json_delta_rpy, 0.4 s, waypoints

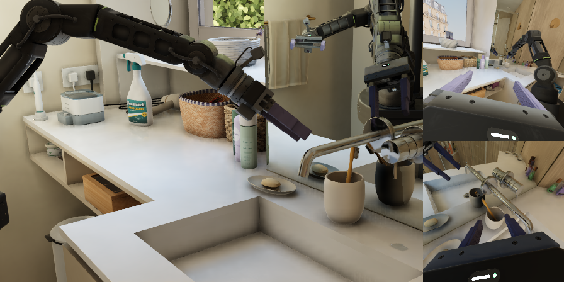R 148 -926 188, 3 -78 -62, -92 -27 29, 60. L 384 58 238, 2 -100 -7, -100 -1 -7, 110. Camera -971 -989 490, 94 21 -27, 21 -98 -4

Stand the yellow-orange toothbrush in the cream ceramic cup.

{"right": {"position": {"x": -4.2, "y": 1.1, "z": 0.0}, "rotation": {"roll": 0.2, "pitch": 0.5, "yaw": -0.2}}, "left": {"position": {"x": -0.3, "y": -0.1, "z": 0.3}, "rotation": {"roll": 0.0, "pitch": -0.1, "yaw": 0.0}}}
